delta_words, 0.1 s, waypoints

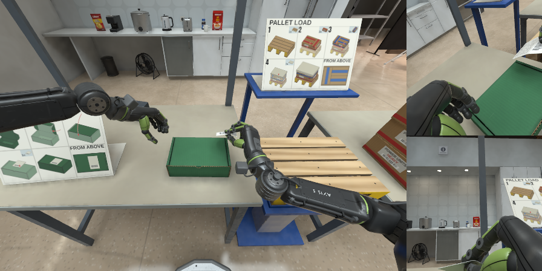R 94 365 406, -54 43 72, 33 -68 65, 0, tips 14 39 124, 24 47 124, 6 58 123, -10 43 56, -22 41 51. L -154 363 392, 29 95 -12, -42 1 -91, 42, tips 15 -18 124, 21 -75 125, 4 -75 125, -13 -76 121, -27 -78 110. Base. Head 0 43. Camera 556, 0 68 73, 100 0 0

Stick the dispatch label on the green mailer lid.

R left 84 down 15 away 3 tipnear 2 ccw 3 tipleft 7t502507498i499498499m500498499r500500500l500500500 L right 47 down 28 away 41 tipnear 3 cw 22 tipleft 3 close 1t499501501i499499500m500500500r500500500l500500500 B500500499 E504499
